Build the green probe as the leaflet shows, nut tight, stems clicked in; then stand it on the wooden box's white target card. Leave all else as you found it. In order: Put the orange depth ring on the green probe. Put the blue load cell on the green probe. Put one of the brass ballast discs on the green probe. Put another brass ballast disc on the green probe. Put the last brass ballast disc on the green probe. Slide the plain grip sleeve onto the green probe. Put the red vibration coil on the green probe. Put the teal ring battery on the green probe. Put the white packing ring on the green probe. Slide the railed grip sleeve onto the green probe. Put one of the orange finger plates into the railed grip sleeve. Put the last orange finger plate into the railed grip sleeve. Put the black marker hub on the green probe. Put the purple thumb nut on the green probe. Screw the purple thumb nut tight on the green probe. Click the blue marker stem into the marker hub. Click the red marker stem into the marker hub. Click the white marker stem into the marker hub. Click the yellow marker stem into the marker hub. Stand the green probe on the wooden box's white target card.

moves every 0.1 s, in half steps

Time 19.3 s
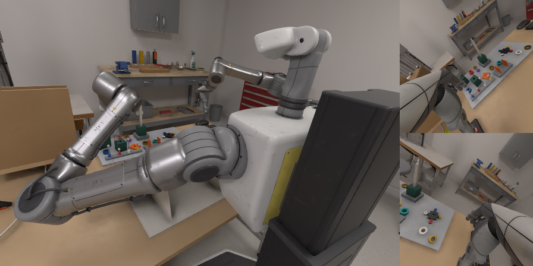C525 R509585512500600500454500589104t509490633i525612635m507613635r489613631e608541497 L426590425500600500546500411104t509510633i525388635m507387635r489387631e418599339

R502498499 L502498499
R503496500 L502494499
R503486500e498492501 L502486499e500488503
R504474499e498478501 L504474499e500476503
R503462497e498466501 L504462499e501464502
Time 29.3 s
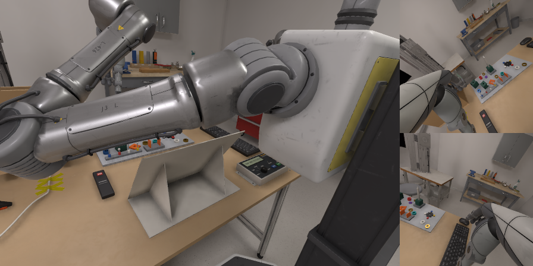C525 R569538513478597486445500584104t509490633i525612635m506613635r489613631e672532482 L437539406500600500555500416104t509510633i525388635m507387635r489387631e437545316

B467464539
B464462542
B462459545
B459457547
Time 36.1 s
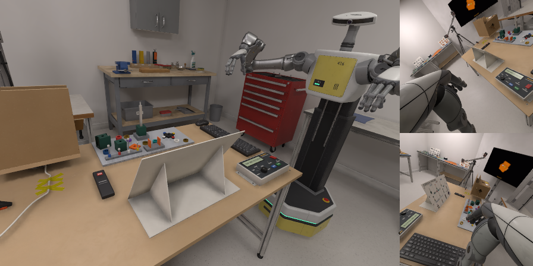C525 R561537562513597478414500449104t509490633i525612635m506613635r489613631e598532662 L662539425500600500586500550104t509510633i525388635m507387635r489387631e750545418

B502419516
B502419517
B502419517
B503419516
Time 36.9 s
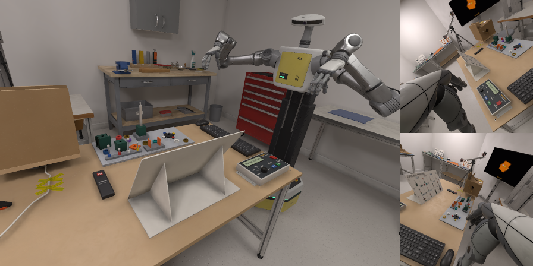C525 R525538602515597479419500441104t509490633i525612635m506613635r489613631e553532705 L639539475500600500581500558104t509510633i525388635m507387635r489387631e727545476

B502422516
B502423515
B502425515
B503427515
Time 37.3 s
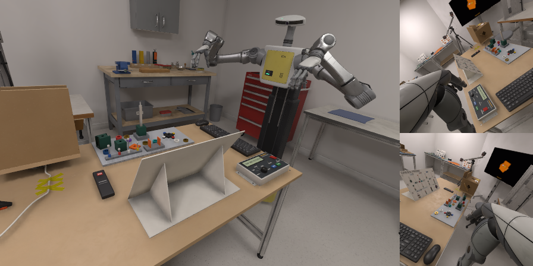C525 R510537618516597480421500438104t509490633i525612635m506613635r489613631e530532724 L628539495500600500579500561104t509510633i525388635m507387635r489387631e714545503

B503428515
B502430514
B501433513
B502435513
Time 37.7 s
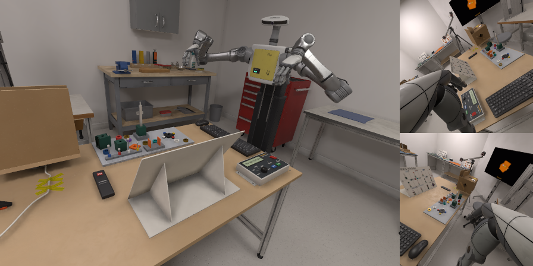C525 R490538635517597480424500435104t509490633i525612635m506613635r489613631e509532740 L614539518500600500576500565104t509510633i525388635m507387635r489387631e701545527

B502438513
B502440512
B501443511
B501446511
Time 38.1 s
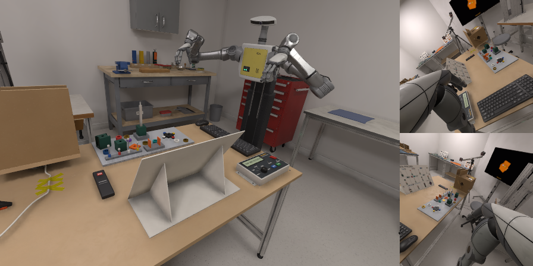C525 R474538648518597481427500432104t509490633i525612635m506613635r489613631e490532753 L602539535500600500574500568104t509510633i525388635m507387635r489387631e690545547

B501450510
B501452510
B501455509
B501459508
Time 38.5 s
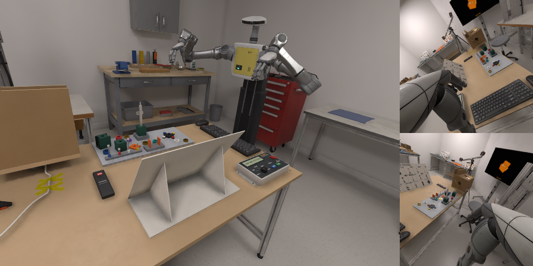C525 R463537657518597481428500430104t509490633i525612635m506613635r489613631e474532763 L594539547500600500572500569104t509510633i525388635m507387635r489387631e680545563

B501463507
B501467507
B501470506
B501474505
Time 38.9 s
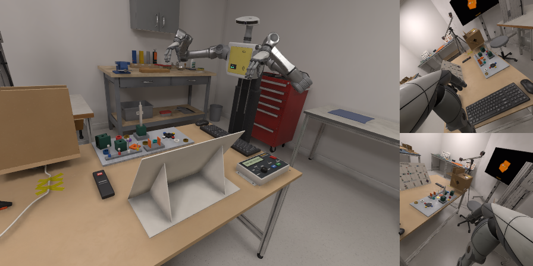C525 R453538664519597482430500429104t509490633i525612635m506613635r489613631e463532770 L586539558500600500570500571104t509510633i525388635m507387635r489387631e672545574

B500478505
B500482504
B500486503
B500490502
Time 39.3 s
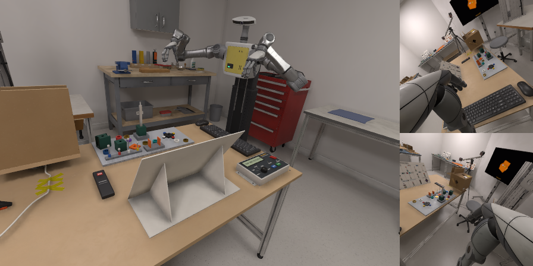C525 R448538668519597482431500428104t509490633i525612635m506613635r489613631e457532774 L582539563500600500570500572104t509510633i525388635m507387635r489387631e668545580

B500494501
hold
B501497502
B503493506
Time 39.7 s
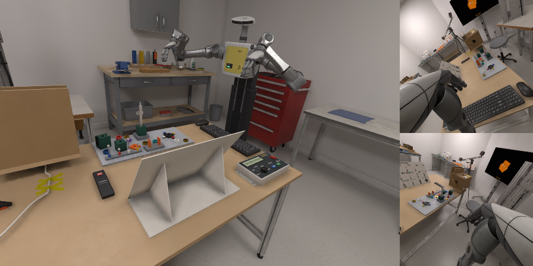C525 R447537669519597482431500428104t509490633i525612635m506613635r489613631e455532775 L581539564500600500569500572104t509510633i525388635m507387635r489387631e667545582

B505489510
B507484513
B508480516
B510475520
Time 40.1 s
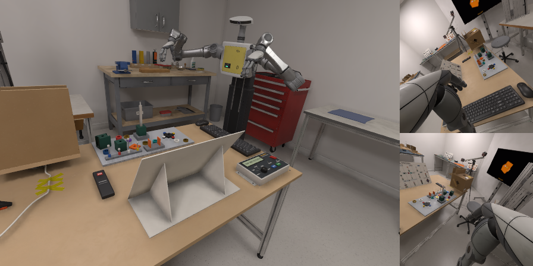C525 R443537665519597483434500425104t509490633i525612635m506613635r489613631e447532772 L581539566500600500567500574104t509510633i525388635m507387635r489387631e666545586

B512471523
B514467527
B516463530
B518459534
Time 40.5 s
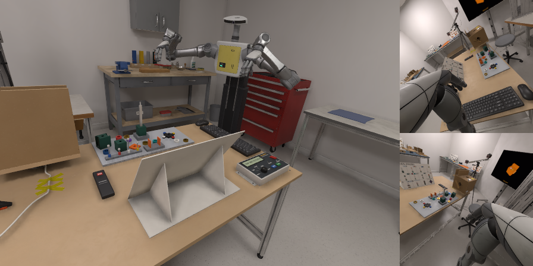C525 R434537659520597484439500421104t509490633i525612635m506613635r489613631e430532765 L579539570500600500561500579104t509510633i525388635m507387635r489387631e663545596

B519456536
B521453539
B522449542
L500498503 B524446545
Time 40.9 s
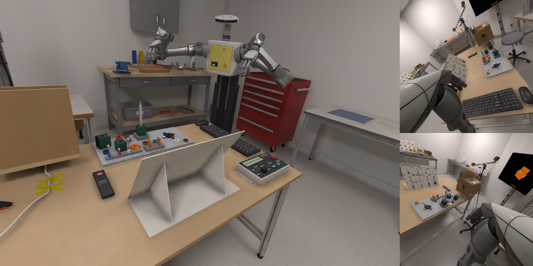C525 R422537647522597487448500414104t509490633i525612635m506613635r489613631e407532753 L576539575500600500552500585104t509510633i525388635m507387635r489387631e656545611

B525443547
B527440549
B528437552
B529436553
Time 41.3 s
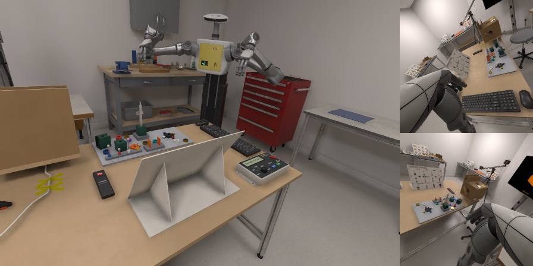C525 R409537631524597490461500408104t509490633i525612635m506613635r489613631e379532733 L571539581500600500540500592104t509510633i525388635m507387635r489387631e646545628

B530434555
B531432556
B532430558
B532429558
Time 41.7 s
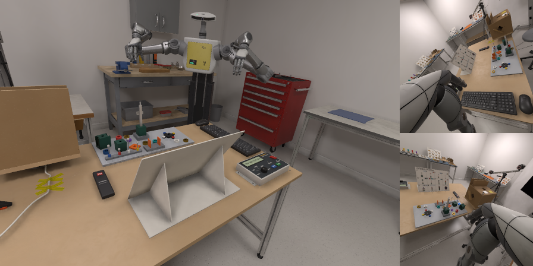C525 R396537611525597494476500403104t509490633i525612635m506613635r489613631e351532707 L565539587500600500524500597104t509510633i525388635m507387635r489387631e631545645

B533429559
B534428560
B534428560
B533427561
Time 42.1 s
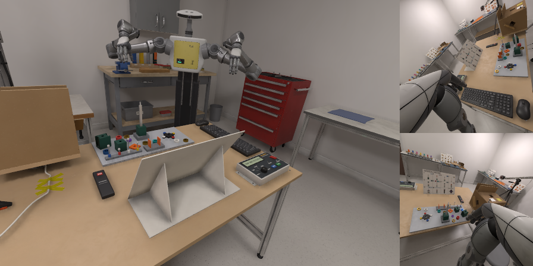C525 R388537590526597498491500400104t509490633i525612635m506613635r489613631e326532674 L558539592500600500510500600104t509510633i525388635m507387635r489387631e612545660

B533427560
B533427560
B533428559
B532430559
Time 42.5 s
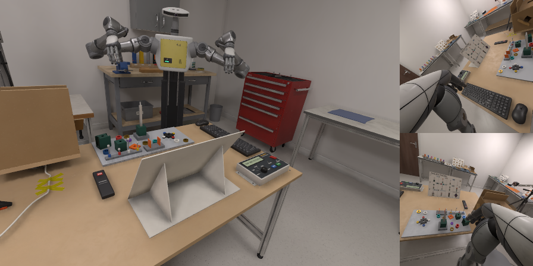C525 R381537562526597503510500401104t509490633i525612635m506613635r489613631e307532637 L548539597500600500490500600104t509510633i525388635m507387635r489387631e591545673

B532431558
B531432557
B530433555
B529436553
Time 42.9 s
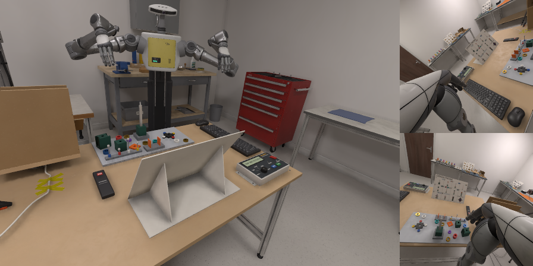C525 R381538538525597507526500403104t509490633i525612635m506613635r489613631e295532600 L540539599500600500474500597104t509510633i525388635m507387635r489387631e570545681

B528438551
B527440549
B526443547
B525445545
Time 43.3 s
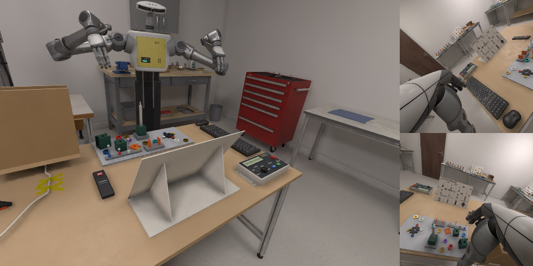C525 R383538516524597510539500408104t509490633i525612635m506613635r489613631e289532566 L532539599500600500461500592104t509510633i525388635m507387635r489387631e550545685

B523448543
B521452540
B519456537
B517459533
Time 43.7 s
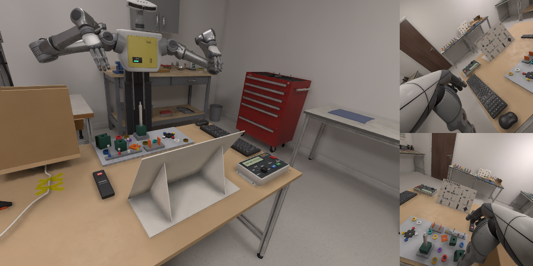C525 R388538499523597513550500413104t509490633i525612635m506613635r489613631e288532538 L526539599500600500450500587104t509510633i525388635m507387635r489387631e534545687

B516463530
B514467527
B512471524
B510475520
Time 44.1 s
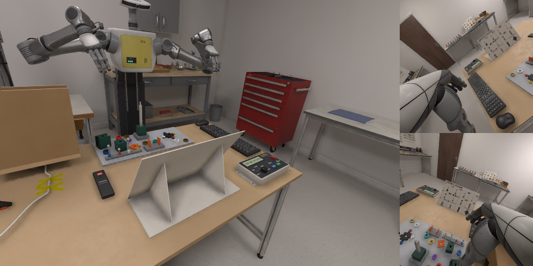C525 R391538489522597515556500417104t509490633i525612635m506613635r489613631e290532519 L522539599500600500444500583104t509510633i525388635m507387635r489387631e522545687

B509480517
B507484513
B505488510
B503492506
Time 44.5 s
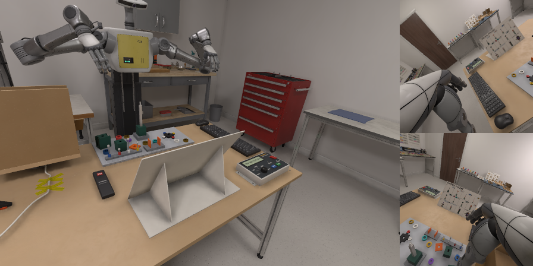C525 R394538483521597516560500420104t509490633i525612635m506613635r489613631e291532509 L519539598500600500440500580104t509510633i525388635m507387635r489387631e517545686

hold
hold
hold
hold
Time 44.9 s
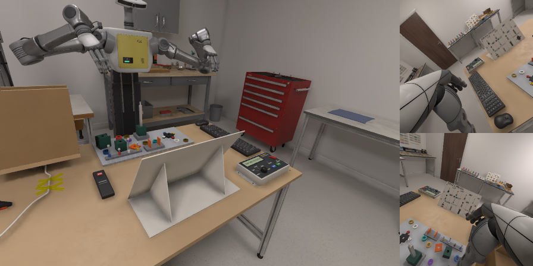C525 R394537482521597516560500420104t509490633i525612635m506613635r489613631e291532508 L519539598500600500440500580104t509510633i525388635m507387635r489387631e516545686

hold
hold
hold
hold
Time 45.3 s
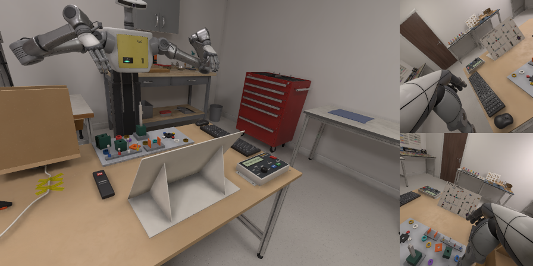C525 R395537482521597516560500420104t509490633i525612635m506613635r489613631e291532508 L519539598500600500440500580104t509510633i525388635m507387635r489387631e516545686

R500520503 L489512478497500503500e504486499
R503546503 L479526450495500507500e510472497
R504572502 L471540425492500509500e512482480
R506584500 L466548413489500512500
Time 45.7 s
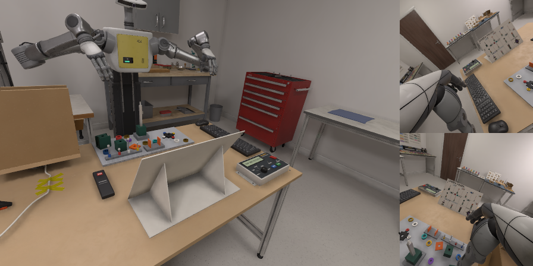C525 R395548483521597516560500420104t509490633i525612635m506613635r489613631e290537509 L515545587495600497440499580104t509510633i525388635m507387635r489387631e518541685

R507592502 L463552406487500513500
R507594502 L460552406487500513500
R507592502 L453554409487500513500
R505584503 L446554414487500513500
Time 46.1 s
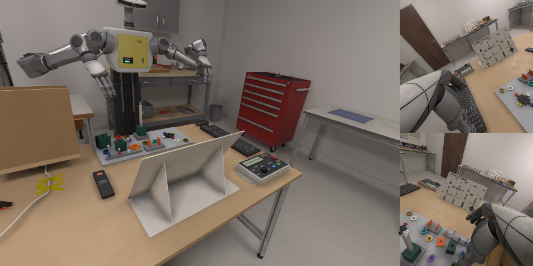C525 R397567482521597516560500420104t509490633i525612635m506613635r489613631e290549514 L506557568485598490440499580104t509510633i525388635m507387635r489387631e516551670

R504568505 L439554418487500513500
R503552503 L433554423487500513500
R501528502 L427556428487500513500
L422554432487500513500
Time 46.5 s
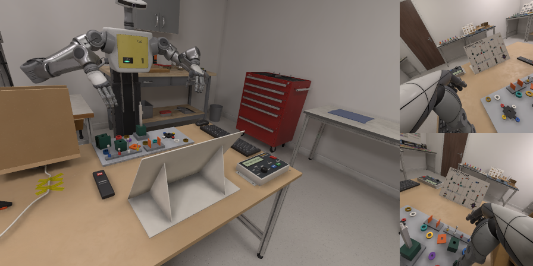C525 R398577482521597516560500420104t509490633i525612635m506613635r489613631e290555517 L492568552476596483440499580104t509510633i525388635m507387635r489387631e510563657

L420554436487500513500
L424550441489500512500
L436544452491500511500
L451532463494500508500
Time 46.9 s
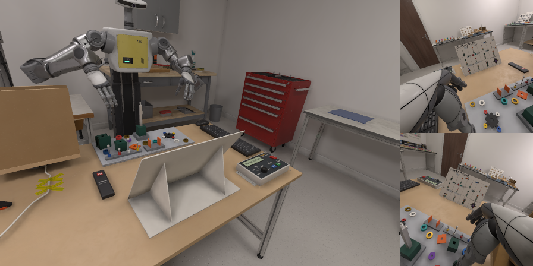C525 R398576482521597516560500420104t509490633i525612635m506613635r489613631e290555517 L478577540469592477440500580104t509510633i525388635m507387635r489387631e501574647

L472518479
L489504493497500503500
hold
hold
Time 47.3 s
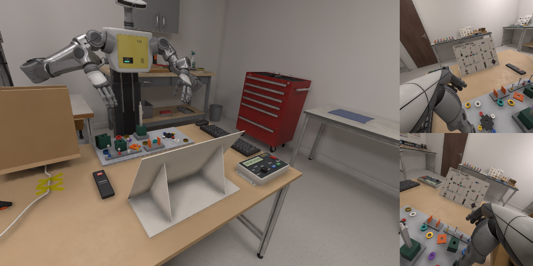C525 R398576483521597516560500420104t509490633i525612635m506613635r489613631e290555517 L475579538467591476440500580104t509510633i525388635m507387635r489387631e498577645

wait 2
R501498502 L503500503
R503498503 L504500505
R503498503
hold
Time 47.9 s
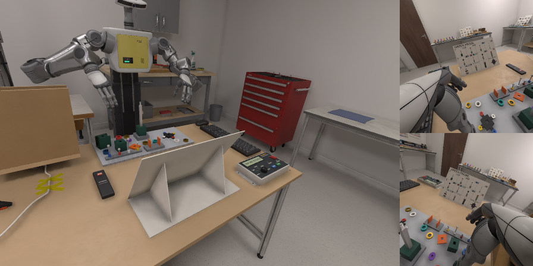C525 R398576483521597516560500420104t509490633i525612635m506613635r489613631e290556517 L476579538467591476440500580104t509510633i525388635m507387635r489387631e498577646

L501498504
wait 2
Ri498500500m499490500r500496501
Ri495500500m499463491r499475499
Ri493500500m499442467r499439478
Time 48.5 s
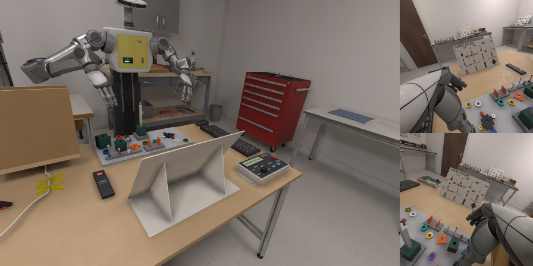C525 R398576482521597516560500420099t509490633i523612635m506597634r488605632e290556517 L476579538467591476440500580104t509510633i525388635m507387635r489387631e498577646

Ri494500499m501450450r500437450
Rm501474461r502463445
Rm501493482r502491464
Rm501498493r501501488
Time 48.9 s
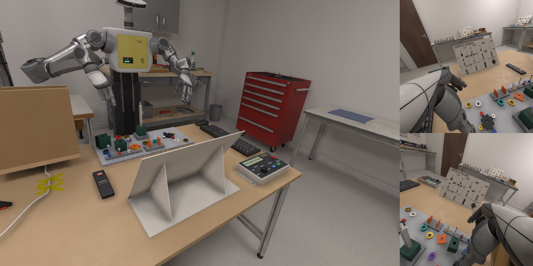C525 R398576482521597516560500420072t509490633i517608636m507547586r489544576e290556517 L476579538467591476440500580104t509510633i525388635m507387635r489387631e498577646

Rm500500495r500500496
R501494502t501504501i499500500m500500496
R507480502498496504500t501508501i499497500
R511468501496492508500t502510501i500494500
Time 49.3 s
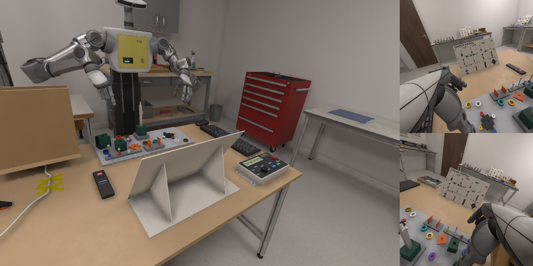C525 R399575482520597516561500421066t509494634i516606636m507547581r489544572e291555516 L476579538467591476440500580104t509510633i525388635m507387635r489387631e498577646

R517464501496488511500t501510500i500491500
R520474502495486512500t501509500i500491499
R523492502493484514500t502509497i500491496
R524512501492482515500t502510494i500491493
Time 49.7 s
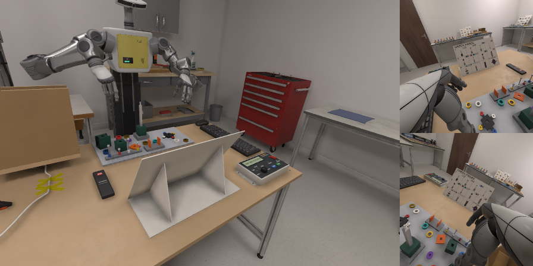C525 R402570482511598514567502426050t511505634i516596635m507547581r489544572e297549511 L476579538467591476440500580104t509510633i525388635m507387635r489387631e498577646

R525534502492482515500t502510491i500491491
R524548504492482515500t502509491i500490492
R524556504492482515500t502509494i501490495
R523560502490482513500t502509497i501490498
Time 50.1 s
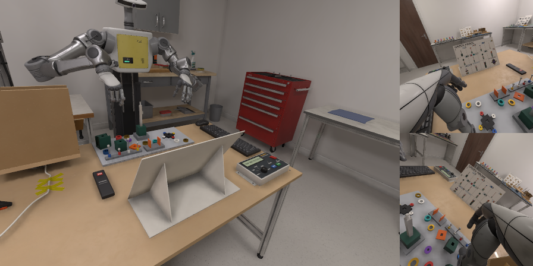C525 R407580482497600508576507436028t514519623i516581624m507547581r489544572e304551509 L476579538467591476440500580104t509510633i525388635m507387635r489387631e498577646

R525560502490482513500i501491499
R523560502487482513500i501491500
R523560502487482513500t501503500i501495500
R523560502487482513500t501504500i501495500
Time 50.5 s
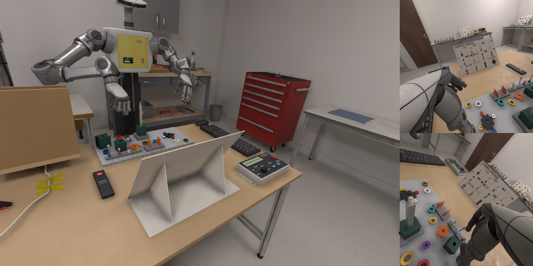C525 R411593481487599500583511446017t516526622i518570624m507547580r489544572e310556509 L476579538467591476440500580104t509510633i525388635m507387635r489387631e498577646

R524560504489482512500t501506500i501495500
R524558504489482512500
R524560504488482510500t501505500i500497500
R523560502486482512500t501505500
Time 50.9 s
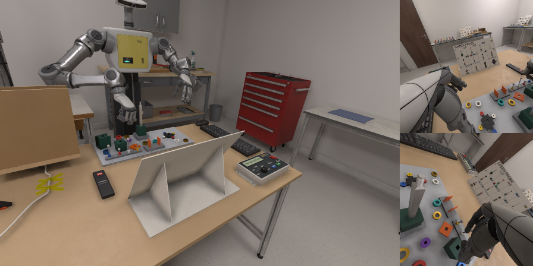C525 R416605481479597490589515456008t517532622i519566624m507547580r489544572e317560510 L476579538467591476440500580104t509510633i525388635m507387635r489387631e498577646

R521560503486482512500t500501500
R521556503486482509500t500504499i500494498m500500498r500500498
R518552503488484507500t500502500i500499500m500501500r500500499
R517546504488486507500i500501500m500500501 L498498501
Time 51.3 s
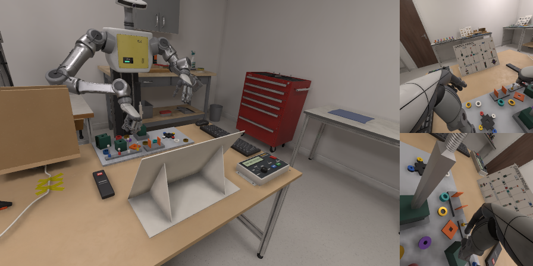C525 R420618481474594479592518466002t517536622i519562623m507547579r489544570e323564511 L476579538467591476440500580104t509510633i525388635m507387635r489387631e498577646

R513536503490488506500m500500501r500500501
R510526502493490504500
R504512502
hold
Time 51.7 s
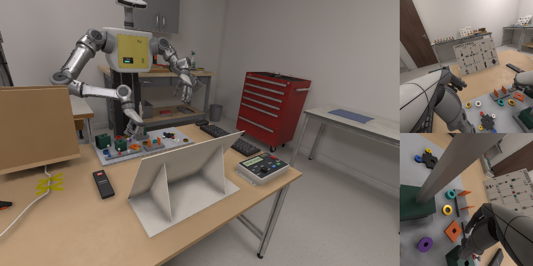C525 R422623481472592472594520471003t517536622i519565624m507547580r489544571e325567512 L476579538467591476440500580104t509510633i525388635m507387635r489387631e498577646

hold
R498518501
R498538501
R498548501
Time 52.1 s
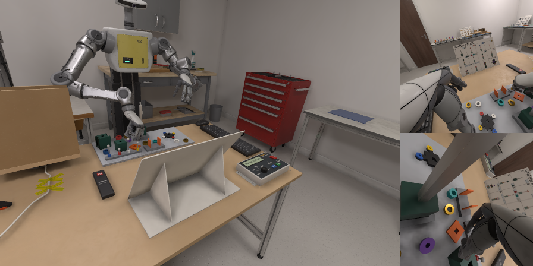C525 R422627481472592472594520471003t517536622i519565624m507547580r489544571e326568514 L476579538467591476440500580104t509510633i525388635m507387635r489387631e498577646

R498542501
R498534501
R500524503
R497514503
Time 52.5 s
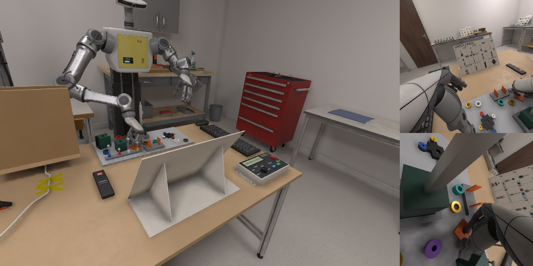C525 R422635480472592472594520471003t517536622i519564623m507547580r489544571e327572516 L476579538467591476440500580104t509510633i525388635m507387635r489387631e498577646

hold
R494506505
R494502508
R490502513
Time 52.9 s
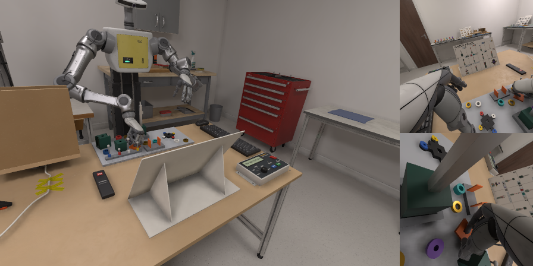C525 R422636481473592472594519471003t517536622i519564623m507547580r489544571e326572516 L476579538467591476440500580104t509510633i525388635m507387635r489387631e498577646

R487500516i499502501
R484502518
R486502517i500500501
R490502513i500499501
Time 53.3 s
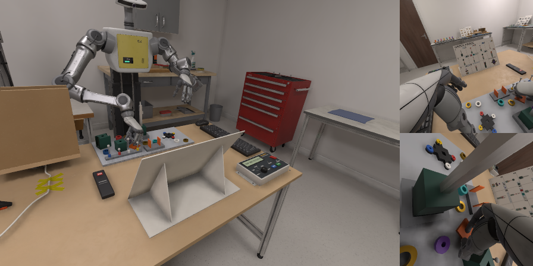C525 R420635484473592472594519471004t517536622i518567624m507547580r489544571e323573517 L476579538467591476440500580104t509510633i525388635m507387635r489387631e498577646

R494500508e500494497
R495490504i500498500
R497480503
R498480501
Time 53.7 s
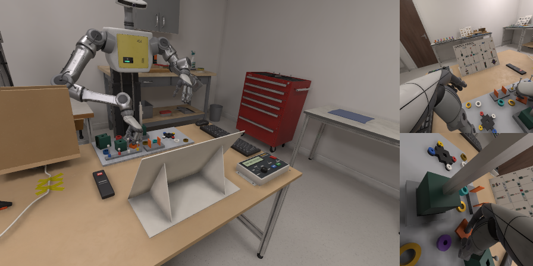C525 R419634485472592472594519471004t517536622i518566625m507547580r489544571e323571516 L476579538467591476440500580104t509510633i525388635m507387635r489387631e498577646

hold
Ri500500499
hold
R498494501t500499500i500501500
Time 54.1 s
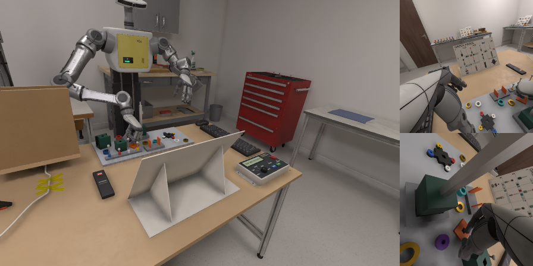C525 R419633485472592472594519471003t517536622i518565624m507547580r489544571e322571516 L476579538467591476440500580104t509510633i525388635m507387635r489387631e498577646

R500478500502502499500t499495500i499505500
R500460497505502496500t499492500i499508500
R501450492509506489500t499490500i499510500
R501448486516508482500t498489500i499510500
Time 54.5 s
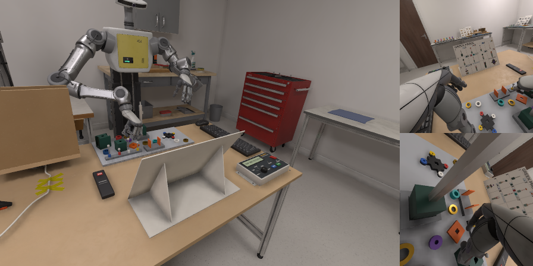C525 R419625484476594477594516469017t516528622i517574624m507547580r489544571e321568514 L476579538467591476440500580104t509510633i525388635m507387635r489387631e498577646

R502458480520510478500t498489501i499511501
R502472480522510476500t498491502i499509502
R502490480519512476500
R501502483519510476500
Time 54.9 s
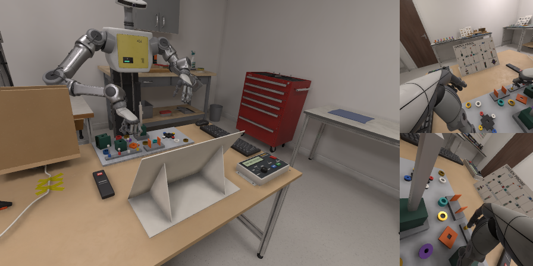C525 R421621480491599492593506464032t514517624i516585626m507547580r489544571e316566514 L476579538467591476440500580104t509510633i525388635m507387635r489387631e498577646

R501510486516508482500
R501510489511506485500
R500508494506504492500
R500502500502502496500
